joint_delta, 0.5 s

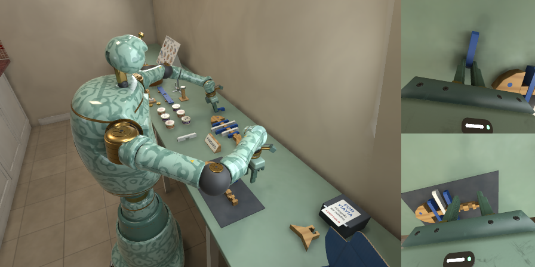R joints 89 39 -91 91 -127 102 6, 515 -207 108, 0 0 -100, 26 -97 0, 40. L joints 86 63 -105 66 -105 60 -3, 541 533 22, 25 5 -97, 15 -99 -1, 13. Torso joints 357. Base. Camera 212 -874 829, 13 81 -57, 98 -17 -3

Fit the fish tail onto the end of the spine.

L562529494560460573506487 B500500500
